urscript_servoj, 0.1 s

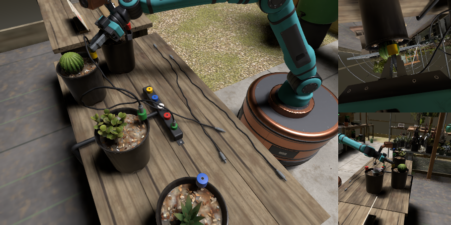R joints 23 33 64 62 43 -74, 1096 -297 232, 87 28 -41, -31 95 0, 12. Camera 1135 459 685, -27 -57 -78, -90 44 -1
servoj([0.4040, 0.5763, 1.1193, 1.0838, 0.7456, -1.2879])
rq_move(228)

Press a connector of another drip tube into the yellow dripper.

servoj([0.4042, 0.5727, 1.1204, 1.0821, 0.7451, -1.2876])
rq_move(254)
